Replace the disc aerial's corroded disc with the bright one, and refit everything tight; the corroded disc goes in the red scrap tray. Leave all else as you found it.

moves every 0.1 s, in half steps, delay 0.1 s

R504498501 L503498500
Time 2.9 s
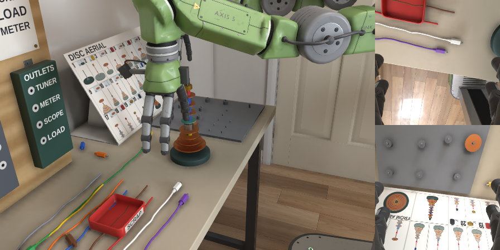C526 R493583538500600500473500404126t518426647i518574647m482574647r482426647e569536533 L490583419500600500527500596126t518574647i518426647m482426647r482574647e565539428

R504492501 L503492500
R501480501e497480500 L503478503e497482500
R501462501e496464501 L503462503e497466500
R504448501e496454501 L504450501e497454500
R506450500e497454500 L504450501e497454500
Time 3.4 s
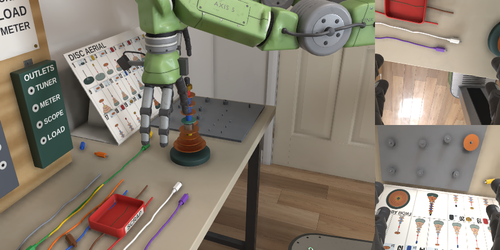C526 R493578538500600500473500404126t518426647i518574647m482574647r482426647e569532533 L490578419500600500527500596126t518574647i518426647m482426647r482574647e565536428

R504454501e497454500 L503452500e496454501
R504462501e497456500 L501460501e497458500
R501474501e499466501 L501472501e497470500
Le499486501
hold
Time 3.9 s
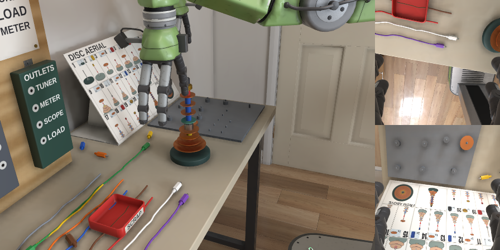C526 R493568538500600500473500404126t518426647i518574647m482574647r482426647e569520533 L490568419500600500527500596126t518574647i518426647m482426647r482574647e565524428

hold
R504496501
hold
hold
hold
hold
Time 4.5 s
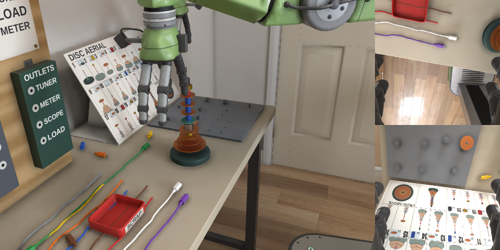C526 R493568538500600500473500404126t518426647i518574647m482574647r482426647e569521533 L490568419500600500527500596126t518574647i518426647m482426647r482574647e565524428

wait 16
R504502504501498501500
R504508510504496501500
R503514517509492503500
R503518523514488503500
R505526530518484504500
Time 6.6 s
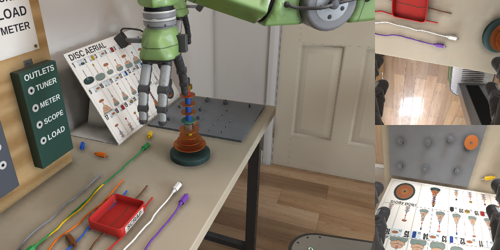C526 R493571541499600504478504403126t518426647i518574647m482574647r482426647e570523533 L490568419500600500527500596126t518574647i518426647m482426647r482574647e565524428

R506532537521480504500
R506534542526476505500
R505534547528472505500e524526495
R505536549534468505500e528526494
R505534552538464504500e532530492
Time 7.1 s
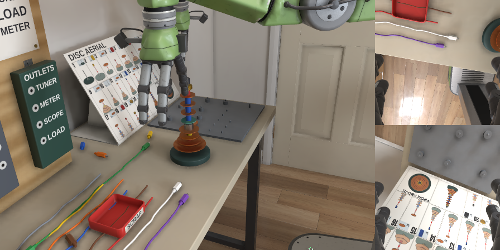C526 R493579550493597523495522403126t518426647i518574647m482574647r482426647e574528532 L490568419500600500527500596126t518574647i518426647m482426647r482574647e565524428

R505534552541458504500
R504530551544454501500
R502524547547450501500
R499518541551446499500
R496514533554442499500
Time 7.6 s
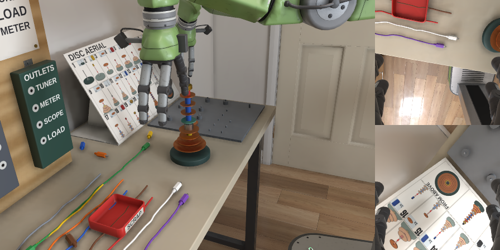C526 R493587564477583551530556423126t518426647i518574647m482574647r482426647e585538530 L490568419500600500527500596126t518574647i518426647m482426647r482574647e565524428

R495508520557438496500
R496504504558436495500
R493500487558434495500
R481494468554432499500
R471486447550430503500
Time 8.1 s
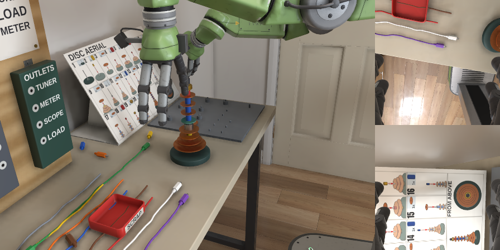C526 R490588568446554564560578484126t518426647i518574647m482574647r482426647e601549528 L490568419500600500527500596126t518574647i518426647m482426647r482574647e565524428

R468482427544430506500
R473482413541430509500
R483484400541430512500
R497486385543428513500
R511486377541428515500
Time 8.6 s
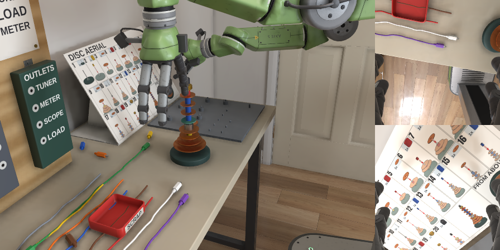C526 R481583545409526531540571557126t518426647i518574647m482574647r482426647e616555528 L490568419500600500527500596126t518574647i518426647m482426647r482574647e565524428

R518482392538434518500
R507472438531444522500
R491460494524456524500e482482513
R484454531520464522500e471492519
R491462544519466518500e469496523
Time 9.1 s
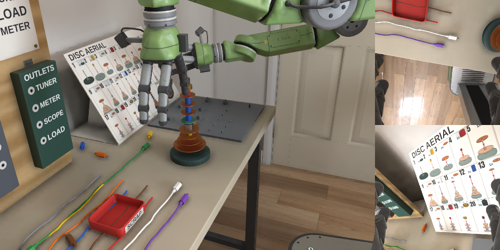C526 R482575527401506488493551586126t518426647i518574647m482574647r482426647e618551530 L490568419500600500527500596126t518574647i518426647m482426647r482574647e565524428

R502464547520466517500e469492526
R515474548521468515500e472492529
R526480548521468512500e475490532
R538488547521470510500e478490534
R545496549524470507500e481488534
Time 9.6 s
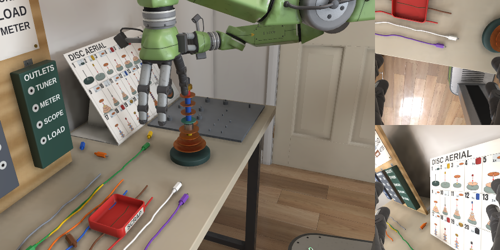C526 R483569537407499463464534587126t518426647i518574647m482574647r482426647e612549536 L490568419500600500527500596126t518574647i518426647m482426647r482574647e565524428

R549502550524472504500e482488536
R555508550523472502500e486488537
R559514549523474500500e489488537
R562516548521476498500e491488536
R566518547520478497500e494488535
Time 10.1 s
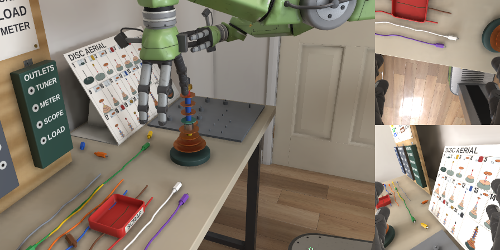C526 R497570550419506441443515580126t518426647i518574647m482574647r482426647e609547545 L490568419500600500527500596126t518574647i518426647m482426647r482574647e565524428

R567520546520478497500e495488534
R567522543520480494500e496488533 Le497502500
R563520541517482494500
R561520537515484493500
R557518536514484494500
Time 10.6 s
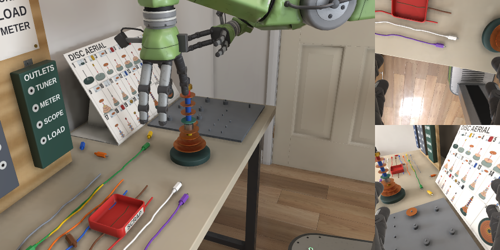C526 R514577562431520430429505571126t518426647i518574647m482574647r482426647e609544552 L490568419500600500527500596126t518574647i518426647m482426647r482574647e565524428

R553516532513486496500
R547514526513488496500
R541512521510490496500
R531508516507494496500
R524506512506496497500
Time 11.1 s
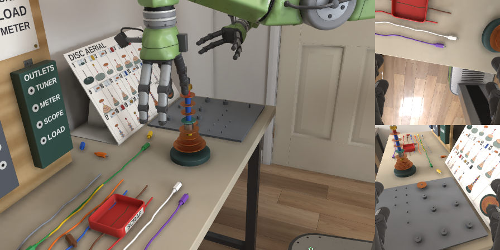C526 R529582571441532426422500562126t518426647i518574647m482574647r482426647e611542558 L490568419500600500527500596126t518574647i518426647m482426647r482574647e565524428

R517504508504496499500
hold
hold
hold
hold
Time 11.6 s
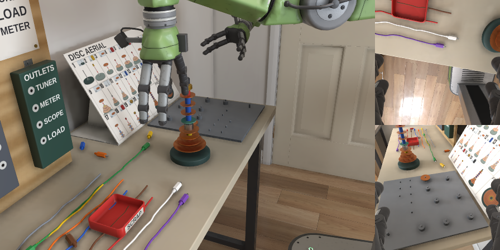C526 R531583572443534425420500561126t518426647i518574647m482574647r482426647e611541559 L490568419500600500527500596126t518574647i518426647m482426647r482574647e565524428

R503498500
R504498499
hold
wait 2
R501498499t500505500i500495500m500495500r500505500 L502494516500512503500t500495500i500505500m500505500r500495500
Rt500511500i500490500m500490500r500510500 L499488535499526504500t500489500i500511500m500511500r500489500
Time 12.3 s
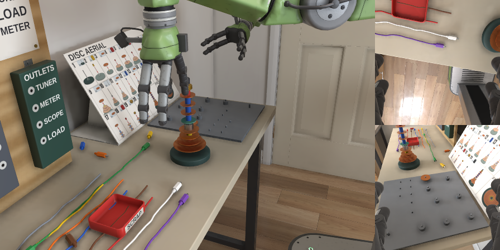C526 R531583572443534425421500561126t518427647i518573647m482573647r482427647e611541559 L490568420499600500530501595126t518573647i518427647m482427647r482573647e565524429

Rt500512500i500489500m500489500r500511500 L498482557499542507500t500488500i500512500m500512500r500488500
R503498500t500510500i500489500m500489500r500511500 L496476571497554509500t500490500i500511500m500511500r500489500
Rt500507500i500489500m500489500r500511500 L496474585497562509500t500493500i500511500m500511500r500489500
Rt500505500i500489500m500489500r500511500 L497476592497564509500t500495500i500511500m500511500r500489500e499508530
Rt500505500i500489500m500489500r500511500 L499480593497566509500t500495500i500511500m500511500r500489500e496512533
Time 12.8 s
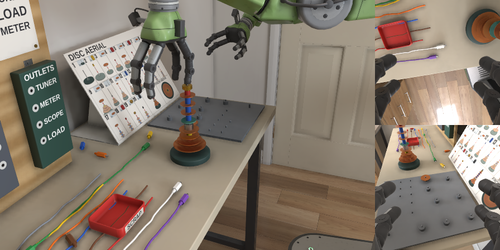C526 R531583572443534425421500561098t518442647i518556647m482556647r482444647e611541559 L488563437493600499567506574098t518558647i518444647m482444647r482556647e566525434

Rt500506499i500489499m500489499r500511499e497496503 L502482593497568506500t500494500i500511499m500511499r500489499e493508533
Rt500507500i500489495m500489495r500511495 L503482595497568506500t500493500i500511494m500511494r500489494e493504533
Rt500508500i500488490m500488490r500512490e499494501 L506486595497568506500t500492499i500512489m500512489r500488489e492504534
Rt500508499i500487485m500487485r500513485 L509492595496568504500t500491498i500513485m500513485r500487485e495496534
Rt500509495i500489488m500489488r500511488 L507490596496566504500t500491495i500511489m500511489r500489489e492490537
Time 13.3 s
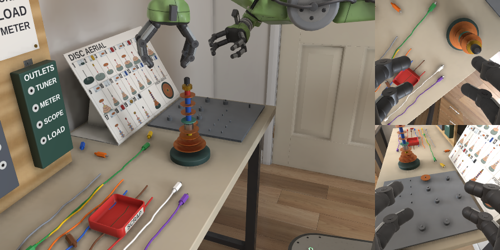C526 R531583572443534425421500561066t518454647i518535637m482535637r482465637e611541559 L488559465487599502598513515065t518546646i518465637m482465637r482535637e565527445

Rt500509491i500491493m500491493r500509493e499498501 L509492595494566503500t500491492i500511494m500511494r500489494e488496538
Rt500509489i500497498m500497498r500503498 L510496593496568501500t500491488i500509498m500509498r500491498
Rt500511489i500497500m500497500r500503500 L510496593496568501500t500489489i500505500m500505500r500495500
Rt500510492 L513500593496566501500t500490493i500503500m500503500r500497500
Rt500506499i500495499m500495499r500505499 L514500592494568500500t500492496
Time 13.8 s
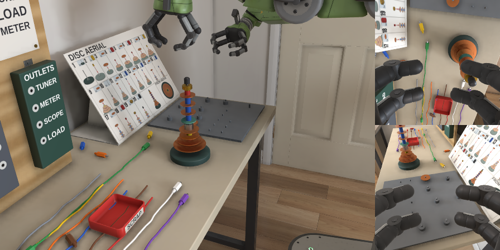C526 R531583572443534425421500561043t518469633i518527631m482527631r482472631e611541559 L490558489487599504591513460039t518531633i518476631m482476631r482524631e563526453

Rt500506500i500485493m500485493r500515493 L514500592494568500500t500499501
Rt500499499i500501500m500501500r500499500 L514500589494568500500t500497498i500509497m500509497r500491497
Rt500500498 L514502589494566497500t500498500i500501500m500501500r500499500
Ri500508503m500508503r500492503 L514500586493566496500t500496498i500503499m500503499r500497499
L514500583494566494500t500497500i500496501m500496501r500504501
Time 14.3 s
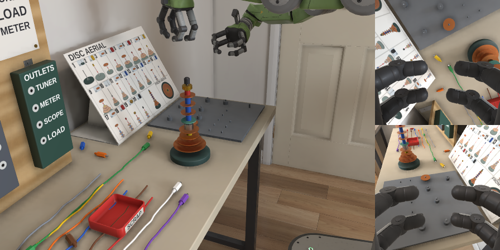C526 R531583572443534425421500561037t518473631i518526630m482526630r482474630e611541559 L494558516493600503546506411028t518524630i518480630m482480630r482520630e557521470

L514498575494564494500
L514496566496558493500
L512496551496546493500
L510496535497534494500
L506496517499518499500
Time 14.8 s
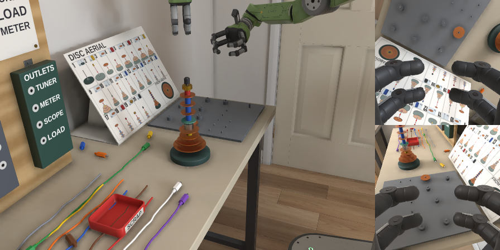C526 R531583573443534425421500561037t518473631i518526630m482526630r482474630e611541559 L497558531500600500503500400029t518522630i518478630m482478630r482522630e554514480

hold
hold
hold
hold
hold
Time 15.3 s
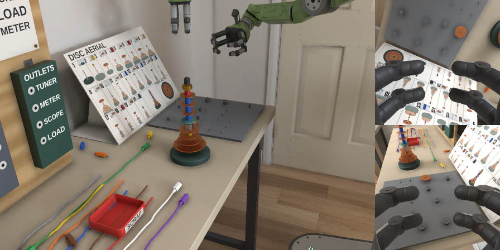C526 R531583572443534425420500561037t518473631i518526630m482526630r482474630e611541559 L497558533500600500498500400029t518522630i518478630m482478630r482522630e553512482

L503498494
hold
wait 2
B500502499
B499507496
B498514491
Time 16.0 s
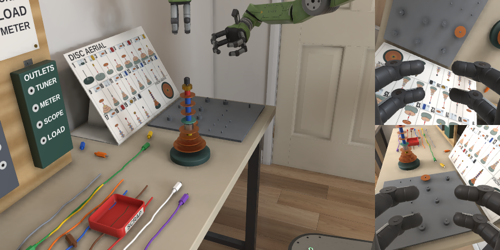C526 R532583572443534425421500561037t518473631i518526630m482526630r482474630e611541558 L497558533500600500498500400029t518522630i518478630m482478630r482522630e553512481

B496522486
B495531482
B495538478
B494545474
B493550470
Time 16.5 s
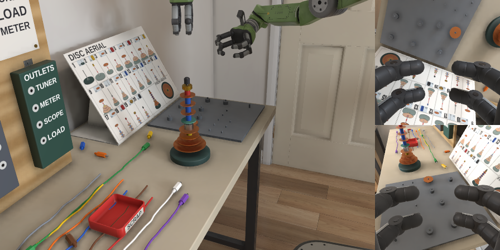C526 R535583565439534428424500565037t518473631i518526630m482526630r482474630e614541546 L499558528500600500492500400029t518522630i518478630m482478630r482522630e552513473

B493556466
B493560463
B492565461
B491568460
B491571458
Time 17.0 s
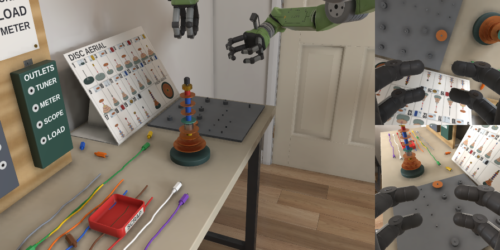C526 R543583546429534438434500575037t518473631i518526630m482526630r482474630e618541513 L501558513500600499479499402029t518522630i518478630m482478630r482522630e545512450

B492572457
B492573456
B491573456
B491572456
B491570458
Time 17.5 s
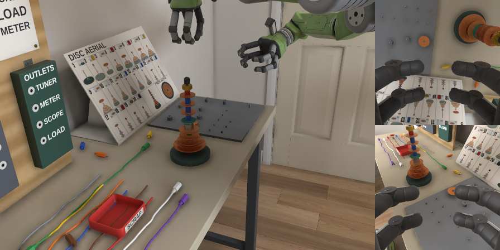C526 R548583522420534450447500585037t518473631i518526630m482526630r482474630e617541478 L502558497500600500463500407029t518522630i518478630m482478630r482522630e535512427

B492568460
B492564462
B493560464
B493555467
B493549470
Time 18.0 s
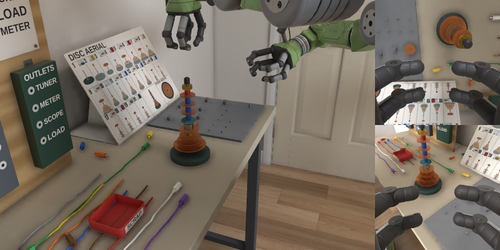C526 R549583502415534461458500591037t518473631i518526630m482526630r482474630e613541453 L500558483500600500452500413029t518522630i518478630m482478630r482522630e526512412

B494542474
B495535479
B496528483
B497521487
B498513492
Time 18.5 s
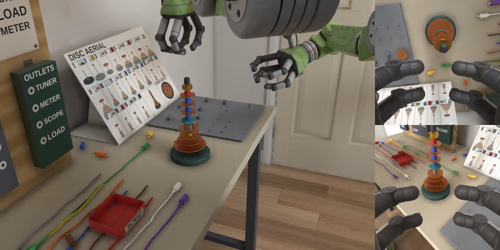C526 R548583489411534468466500594037t518473631i518526630m482526630r482474630e608541434 L498558474500600500444500417029t518522630i518478630m482478630r482522630e517512401

B499506497
hold
hold
hold
hold
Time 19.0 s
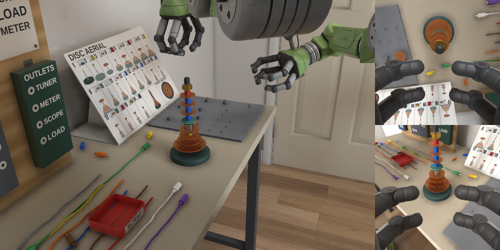C526 R549583487411534470468500595037t518473631i518526630m482526630r482474630e607541431 L498558473500600500443500418029t518522630i518478630m482478630r482522630e516512400

hold
hold
hold
hold
hold
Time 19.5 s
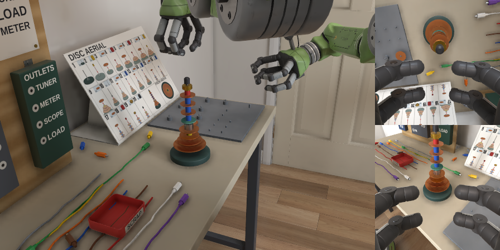C526 R548583487411534470468500595037t518473631i518526630m482526630r482474630e607541431 L497558473500600500443500418029t518522630i518478630m482478630r482522630e516512399

R494502494511494503500 L499512496500498500500
R486506492524490507500 L496524493500494500500
R474510489537484511500 L493530490500492500500
R469514486545478513500 L494528492501494499500
R467516485554474516500 L497518494
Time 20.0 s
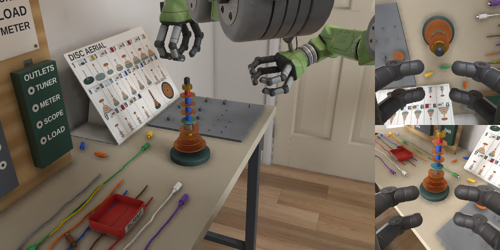C526 R545585486412535468460480589037t518473631i518526630m482526630r482474630e605543431 L497563472500600499446499416029t518522630i518478630m482478630r482522630e515516398

R467516485558472517500
R469514486560472519500
R469514486560472519500 L501498496
R469516486560472519500
R469514486560472519500
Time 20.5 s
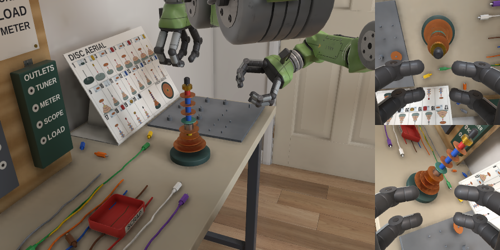C526 R537589483414538465449437558037t518473631i518526630m482526630r482474630e603547430 L497565472500600500446500416029t518522630i518478630m482478630r482522630e515516398

R471512486558472517500
R473514485558472517500
R473512488560472519500
R473512488560472519500
R473510488558470520500
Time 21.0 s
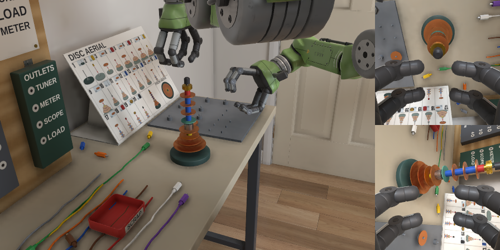C526 R529593480416542465454411503037t518473631i518526630m482526630r482474630e600550429 L496565472500600500446500416029t518522630i518478630m482478630r482522630e515516398

R476512488558470520500
R476510488560472519500
R476510488558472517500
R477510486557470519500
R477510489558470520500
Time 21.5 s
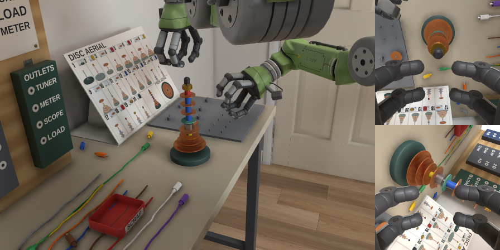C526 R522597477418546466480421442037t518473631i518526630m482526630r482474630e597554426 L496565472500600500446500416029t518522630i518478630m482478630r482522630e515516398

R477510489560470519500
R477510489558470517500
R477510489558470517500
R477510489558470517500
R480510489555470517500
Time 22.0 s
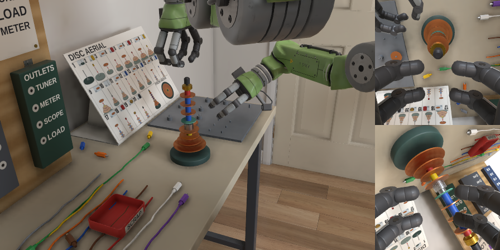C526 R517600476419549468509456410037t518473631i518526630m482526630r482474630e596555425 L496565472500600500446500416029t518522630i518478630m482478630r482522630e516516398

R481508490551472516500
R486506492541480512500
R490504493530486509500
R496502493516492504500
hold
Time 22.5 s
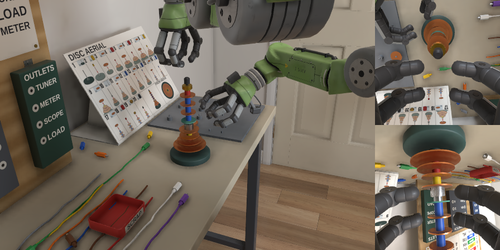C526 R512603474419551471533499406037t518473631i518526630m482526630r482474630e595557422 L496565472500600500446500416029t518522630i518478630m482478630r482522630e516516398

hold
hold
R483500492
R463502486
R456502482
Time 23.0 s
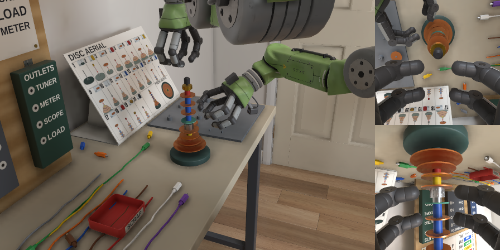C526 R510603473419552471533500406037t518473631i518526630m482526630r482474630e595557422 L497565472500600500446500416029t518522630i518478630m482478630r482522630e516516398

R456500482
R456500482
R460498484501500501500
R467500485
R473500488
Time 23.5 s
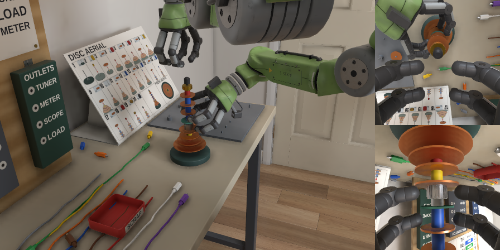C526 R498604469419552471534500406037t518473631i518526630m482526630r482474630e590556423 L496565472500600500446500416029t518522630i518478630m482478630r482522630e516516398

R486500492
hold
hold
Rt500505500i500497500m500497500r500502500
Rt500507500i500495500m500495500r500505500
hold
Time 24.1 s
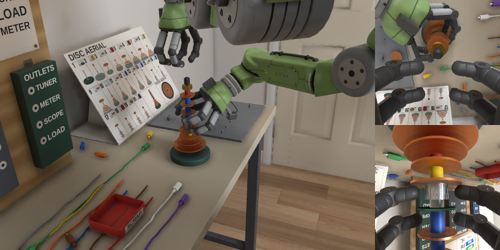C526 R496604468419551471533500406034t518476631i518525630m482525630r482474630e589556423 L496565472500600500446500416029t518522630i518478630m482478630r482522630e516516398

Ri500495500m500495500r500505500
Ri500495500m500495500r500505500
Rt500501500
Rt500502500r500503500
Rt500499499i500498499m500498499r500502499
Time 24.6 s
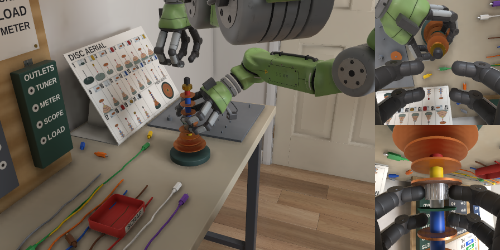C526 R496604468419551471533500406022t518480631i518519631m482518630r482482630e589556423 L496565472500600500446500416029t518522630i518478630m482478630r482522630e516516398

Rt500503498i500493497m500494497r500506497
Rt500506496i500488494m500489494r500511494
Rt500507496i500487493m500489494r500511494
Rt500509497i500487494m500491497r500509497
Rt500506499i500491497m500499502r500501502
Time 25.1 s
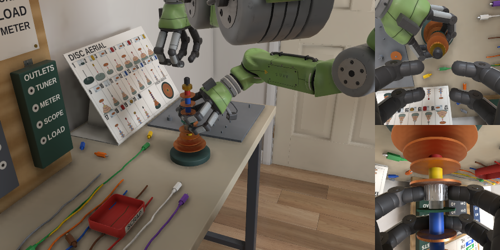C526 R496604468419552471533500406019t518482629i518516629m482508625r482492626e589556423 L496565472500600500446500416029t518522630i518478630m482478630r482522630e516516398

Rt500503500i500494499m500505504r500495504
Rt500502499i500495499m500506503r500493503
Rt500502499i500496499m500506502r500494502 L500500497
Rm500502501r500497501 L500518497
Rt500502499m500501500 L500536497
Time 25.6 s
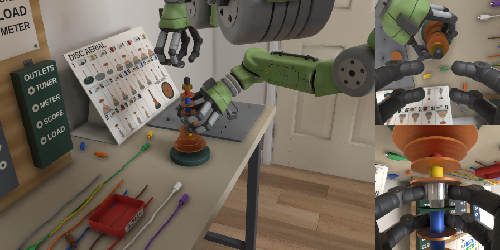C526 R496604468419551471533500406020t518481631i518517631m482513629r482486630e589556423 L497565473500600500446500416029t518522630i518478630m482478630r482522630e516516398

Rt500501499i500497499 L499544496
Rm500501500 L500540497
Rt500501500r500499500 L500534497
L500526497
Ri500498499 L500516497
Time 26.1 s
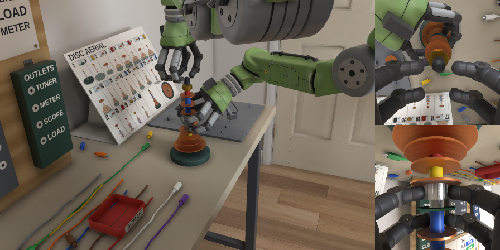C526 R496604468419551471533500406021t518481631i518517631m482514630r482485630e589556423 L496576473500600500446500416029t518522630i518478630m482478630r482522630e516521398

hold
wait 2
Lt500494500i500505500m500505500r500495500
hold
Rm500501501
Lt500497500i500505500m500505500r500495500
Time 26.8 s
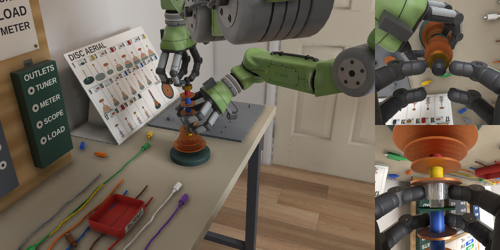C526 R496604468419551471533500406021t518481631i518518631m482514630r482485630e589556423 L496577473500600500446500416020t518517630i518481630m482481630r482519630e516521398

Li500505500m500505500r500495500
Lt500498500
Lt500497500i500505500m500505500r500495500
Lt500502500i500505500m500505500r500495500
Li500499500r500495500
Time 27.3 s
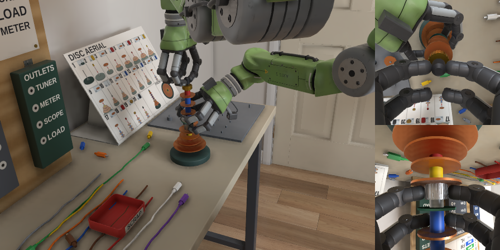C526 R496604468419551471533500406021t518481631i518518631m482515630r482485630e589556423 L496577473500600500446500416012t518515631i518487631m482488630r482512630e516521398

Lm500505500r500495500
Lm500505500r500495500
Lm500505500r500495500
Lt500494498i500507497m500505497r500495497
Lt500486493i500518490m500515489r500485489
